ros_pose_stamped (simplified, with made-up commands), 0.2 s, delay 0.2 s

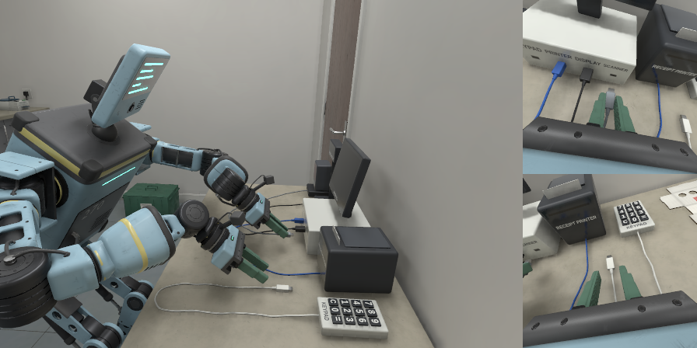R 674 -227 51, 78 11 -61, 13 -99 -1, 34. L 702 -35 55, 75 9 -66, 12 -99 0, 16. Base. Camera 765 -847 506, -15 93 -33, 99 17 3
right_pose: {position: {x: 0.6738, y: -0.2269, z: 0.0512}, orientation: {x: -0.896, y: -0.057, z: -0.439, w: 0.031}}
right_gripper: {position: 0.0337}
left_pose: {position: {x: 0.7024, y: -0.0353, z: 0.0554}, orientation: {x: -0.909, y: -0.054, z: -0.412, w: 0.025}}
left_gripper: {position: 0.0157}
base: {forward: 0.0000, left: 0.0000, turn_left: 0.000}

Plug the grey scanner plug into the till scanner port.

right_pose: {position: {x: 0.6738, y: -0.2266, z: 0.0511}, orientation: {x: -0.897, y: -0.057, z: -0.438, w: 0.031}}
left_pose: {position: {x: 0.7170, y: -0.0334, z: 0.0470}, orientation: {x: -0.909, y: -0.053, z: -0.413, w: 0.023}}
left_gripper: {position: 0.0000}
